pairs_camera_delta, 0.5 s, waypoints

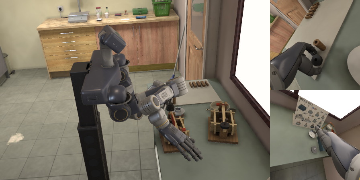R 174 256 1111, 5 87 49, 87 20 -46, 28, tips 56 104 74, 27 141 100, 4 153 102, -18 144 97, -40 121 87. L 256 100 2099, 6 88 48, -51 44 -74, 55, tips 15 -12 124, 24 -81 125, 6 -81 125, -10 -40 66, -21 -39 60. Base. Camera 1908, -7 -88 -48

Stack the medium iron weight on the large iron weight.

R: position x=+0 y=+0 z=+0 rotation rx=+0.0 ry=-0.5 rz=+0.1 grip=-1 thumb thumb_x=+0 thumb_y=+0 thumb_z=+0 index index_x=+0 index_y=+3 index_z=-4 middle middle_x=+0 middle_y=-1 middle_z=+0 little little_x=-1 little_y=+2 little_z=-3 | L: position x=+0 y=+0 z=+0 grip=-15 thumb thumb_x=+0 thumb_y=-8 thumb_z=+0 index index_x=+0 index_y=+9 index_z=+0 middle middle_x=+0 middle_y=+9 middle_z=+0 ring ring_x=+0 ring_y=+0 ring_z=+0 little little_x=+1 little_y=+0 little_z=-1 | base forward=+0 left=+0 turn_left=+0.0
